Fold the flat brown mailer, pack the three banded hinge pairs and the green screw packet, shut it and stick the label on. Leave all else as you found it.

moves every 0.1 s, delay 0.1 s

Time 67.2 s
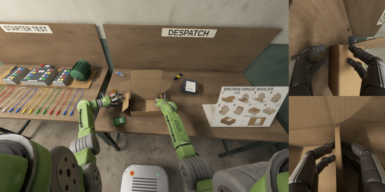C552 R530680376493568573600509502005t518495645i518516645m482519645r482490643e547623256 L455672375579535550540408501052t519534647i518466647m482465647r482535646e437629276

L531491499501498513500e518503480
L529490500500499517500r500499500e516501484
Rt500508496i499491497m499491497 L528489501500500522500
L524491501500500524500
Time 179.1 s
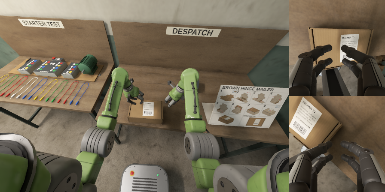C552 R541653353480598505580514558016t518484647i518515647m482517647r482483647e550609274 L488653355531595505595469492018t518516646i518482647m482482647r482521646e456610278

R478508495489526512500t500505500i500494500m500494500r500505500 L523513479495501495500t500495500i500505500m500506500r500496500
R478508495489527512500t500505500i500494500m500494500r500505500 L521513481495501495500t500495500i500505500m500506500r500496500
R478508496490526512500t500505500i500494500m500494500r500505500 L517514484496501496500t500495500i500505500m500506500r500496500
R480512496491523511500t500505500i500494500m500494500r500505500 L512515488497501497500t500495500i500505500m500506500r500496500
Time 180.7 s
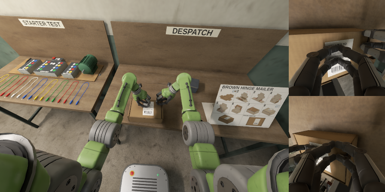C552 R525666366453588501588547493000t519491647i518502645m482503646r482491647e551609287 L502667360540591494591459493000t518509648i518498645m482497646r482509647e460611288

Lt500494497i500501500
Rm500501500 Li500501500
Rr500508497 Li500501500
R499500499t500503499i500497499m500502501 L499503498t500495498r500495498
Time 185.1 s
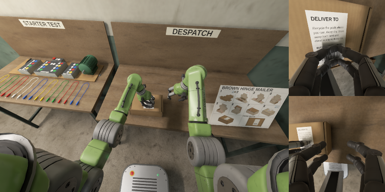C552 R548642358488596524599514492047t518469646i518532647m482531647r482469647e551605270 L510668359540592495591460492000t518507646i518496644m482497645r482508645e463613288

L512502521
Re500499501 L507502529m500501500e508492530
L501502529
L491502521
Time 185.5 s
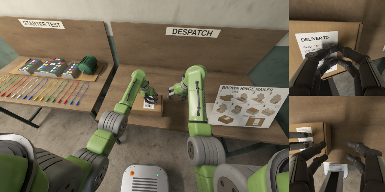C552 R548642358488596524599514492047t518469646i518532647m482531647r482469647e550605270 L515668369540592494591460492000t518509646i518497644m482495645r482509645e466609297

L482501511t500497498i500498501
L484494504t500498498
L491487500m500502499
L497489499t500498499m500502499
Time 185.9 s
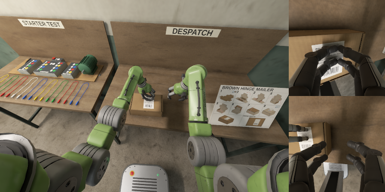C552 R548642358488596524599514492047t518469646i518532647m482531647r482469647e551605269 L509666373540592494591460493000t518508645i518495645m482496645r482509645e465607301

Lt500493497i500508496m500510495r500490496
L500499498t500504501i500496502m500497502r500502502
Lt500504501
L498497499t500511501i500486503m500487502r500508502
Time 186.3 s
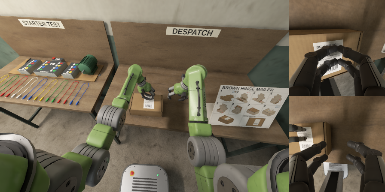C552 R548642358488596524599514492047t518469646i518532647m482531647r482469647e550605269 L509664373540592495591460493000t518509645i518494645m482495645r482510646e465606301

L491485498t500513501i500484502m500484501r500511501
L482472497t500515500i500482500m500481500r500515500
L471466495502499502500t500515500i500483500m500481500r500517500
L461468494505499505500t500511500
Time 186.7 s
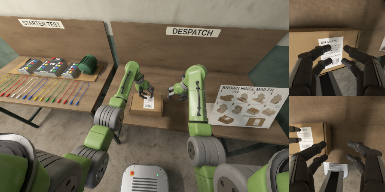C552 R548642358488596524599514492047t518469646i518532647m482531647r482469647e550605269 L504656372539592495591460493032t518525646i518477647m482478647r482522647e463604300

L454475494508498508500e486502481
Re500501502 L450482494510497510500t500502501e486508479
L449486494511497511500m500499500e487509478
Re500499502 L451486494510498511500t500499500e488508479
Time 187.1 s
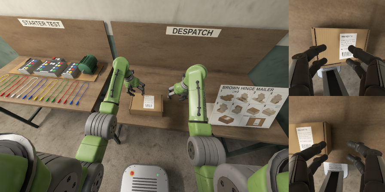C552 R548642358488596524599514492047t518469646i518532647m482531647r482469647e551605270 L484646371529595509596472492049t518533647i518468647m482468647r482532647e457604292

L455488494509498510500i500500499
L462490495508498508500m500501500r500499500
L478495497505498505500t500499500i500501500
Li500501500
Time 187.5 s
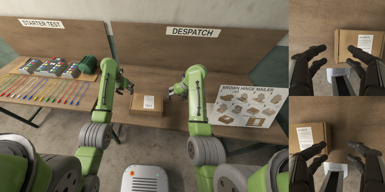C552 R548642358488596524599514492047t518469646i518532647m482531647r482469647e551605270 L467642369516596522599485492048t518532647i518468646m482468647r482532647e453607283

hold
hold
hold
L500499498
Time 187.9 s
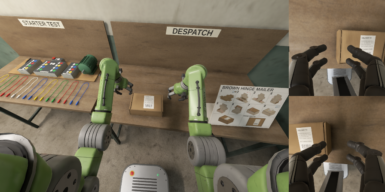C552 R548642358488596524599514492047t518469646i518532647m482531647r482469647e551605270 L466642369515596522599486492047t518531647i518469646m482469647r482531647e452608282

hold
hold
hold
hold
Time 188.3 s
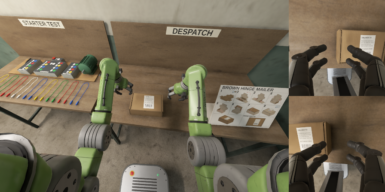C552 R548642358488596524599514492047t518469646i518532647m482531647r482469647e551605270 L466642369515596522599486492047t518531647i518469646m482469647r482531647e452608282

hold
hold
hold
hold
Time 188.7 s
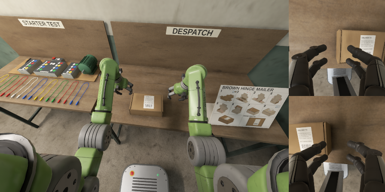C552 R548642358488596524599514492047t518469646i518532647m482531647r482469647e551605270 L466642369515596522599486492047t518531647i518469646m482469647r482531647e452608282

hold
hold
hold
hold
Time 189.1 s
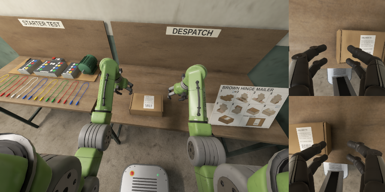C552 R548642358488596524599514492047t518469646i518532647m482531647r482469647e551605270 L466642369515596522599486492047t518531647i518469646m482469647r482531647e452608282

done
